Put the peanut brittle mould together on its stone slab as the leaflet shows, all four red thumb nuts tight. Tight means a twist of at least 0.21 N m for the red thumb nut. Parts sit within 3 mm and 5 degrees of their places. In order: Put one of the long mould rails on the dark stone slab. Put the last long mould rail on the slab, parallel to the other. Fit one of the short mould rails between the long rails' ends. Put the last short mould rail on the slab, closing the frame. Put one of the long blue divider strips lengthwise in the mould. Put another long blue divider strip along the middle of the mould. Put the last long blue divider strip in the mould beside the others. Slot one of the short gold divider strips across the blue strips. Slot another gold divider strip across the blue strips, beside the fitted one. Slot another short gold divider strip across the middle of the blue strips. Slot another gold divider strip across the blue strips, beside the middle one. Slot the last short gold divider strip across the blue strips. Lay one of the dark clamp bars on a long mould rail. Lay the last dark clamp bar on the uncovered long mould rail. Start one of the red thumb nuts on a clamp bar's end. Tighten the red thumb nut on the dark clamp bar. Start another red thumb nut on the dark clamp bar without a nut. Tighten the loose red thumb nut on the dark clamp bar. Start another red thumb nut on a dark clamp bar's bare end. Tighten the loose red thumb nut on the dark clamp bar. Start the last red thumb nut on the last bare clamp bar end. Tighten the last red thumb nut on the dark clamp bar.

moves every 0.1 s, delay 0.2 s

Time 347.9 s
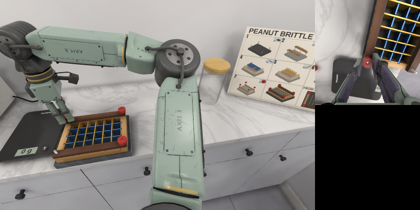C543 R421592336500600500540500408025e510543328 E509543

hold
hold
R500500501500497500500
R500500500500483500500
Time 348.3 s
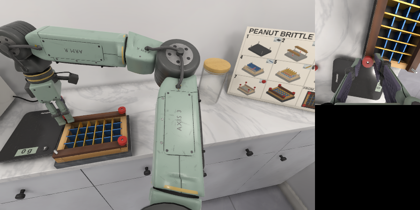C543 R421592336500600500540500408035e510543328 E509543

R500500500500467500500
R500500500500454500500
R500500500500448500500
R500500499500444500500e496518507
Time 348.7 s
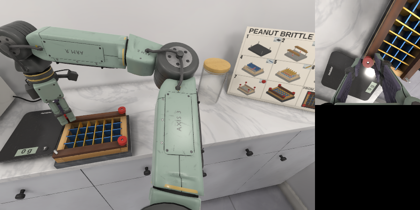C543 R421592336500600500575500433035e509547329 E509543

R500501499500442500500
R500501500500443500500e498506502
R500500500500443500500e500500500
R500499499500443500500
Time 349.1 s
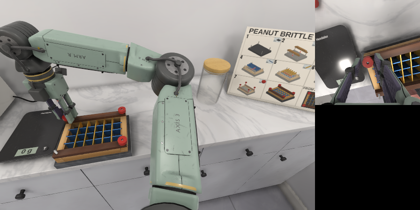C543 R421592336500600500600500510035e508552331 E509543

R500500499500443500500e500497499
R500501500500443500500
R501500500500443500500e501500500
R500500500500443500500e501500500
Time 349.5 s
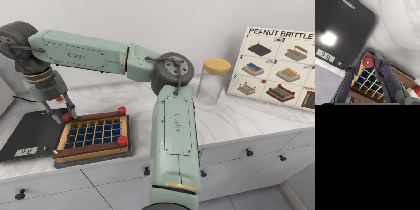C543 R421592336500600500559500581035e508552332 E509543

R501500500500443500500
R501500500500442500500e502497499
R500500500500443500500
R500499500500443500500e501498499
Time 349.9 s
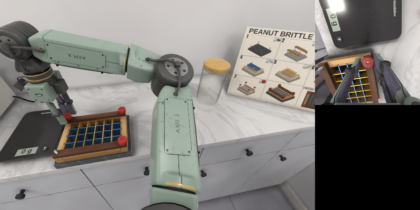C543 R421592336500600500478500597035e508552332 E509543

R500500500500442500500e501499499
R501500501500443500500
R500500501500443500500e501499500
R500501501500443500500e501499500
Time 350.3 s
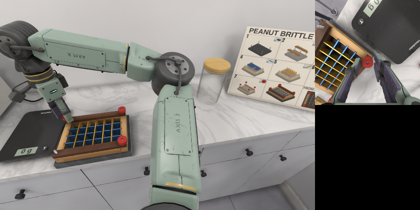C543 R421591336500600500412500548035e508553332 E509543

R500500500500443500500e501500500
R500500500500443500500e501498499
R500500500500444500500
R500500500500449500500
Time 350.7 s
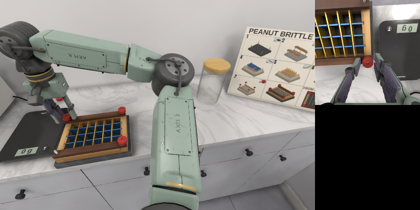C543 R421592336500600500405500467035e509552331 E509543

R499500500500459500466e500496499
R499500501500476500500
R500499500500491500500e502492497
hold
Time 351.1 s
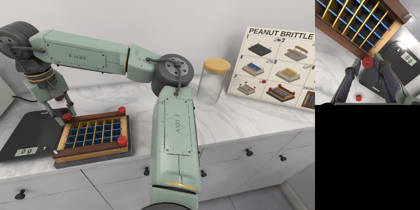C543 R421592336500600500440500420029e509552332 E509543

hold
hold
R500500500500503500500
R500500500500516500500
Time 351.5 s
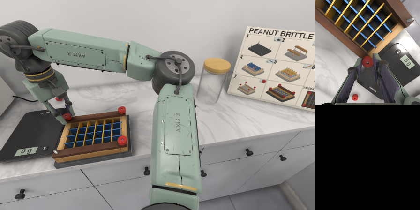C543 R421592336500600500441500419026e509551331 E509543

R500500500500531500500
R501500500500544500500
R501500500500550500500
R500500499500554500500
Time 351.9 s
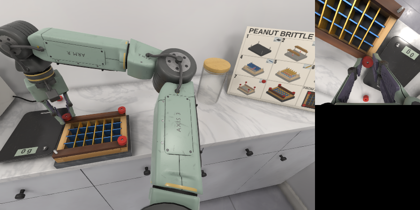C543 R421592336500600500414500449025e509548330 E509543

R500500499500554500500e501491496
R500500499500554500500e501497499
R500500499500554500500e500502501
R500500499500554500500e500502501
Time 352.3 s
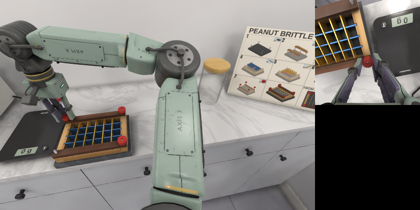C543 R421592336500600500403500526025e510544328 E509543

R500500499500554500500e500498499
R500500499500555500500e501500500
R499500499500554500500
R499500500500554500500e499502501
